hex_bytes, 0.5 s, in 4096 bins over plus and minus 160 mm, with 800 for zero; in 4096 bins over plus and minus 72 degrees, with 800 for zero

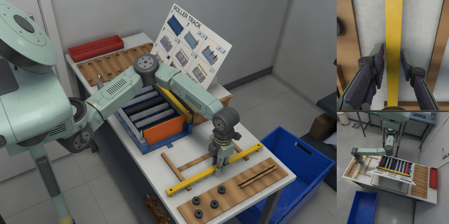R 202 1036 807, 0 100 0, -52 0 85, 28. Base. Camera 1076, 1 68 73, 100 -1 0

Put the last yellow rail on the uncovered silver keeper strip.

800800800800800800ED2800800800
